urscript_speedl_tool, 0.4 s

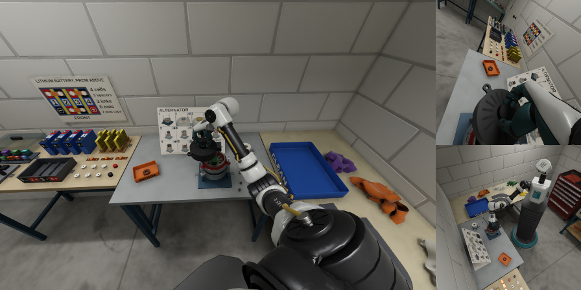R -69 471 540, 0 100 1, -91 0 42, 30, tips 15 23 124, 24 68 125, 5 68 125, -11 42 56, -22 42 51. Base. Head -37 41. Camera 733, 0 66 75, 100 0 0

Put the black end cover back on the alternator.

speedl(in_tool([-0.084, -0.070, 0.103, 0.00, 0.01, 0.08]), a=5)
rq_move(214)
set_thumb([0.000, 0.000, 0.000])
set_index([0.000, 0.000, 0.000])
set_middle([0.000, 0.000, 0.000])
set_ring([0.000, 0.000, 0.000])
set_little([0.000, 0.000, 0.000])
set_base([0.000, 0.000, 0.000])
set_head([0.00, 0.00])
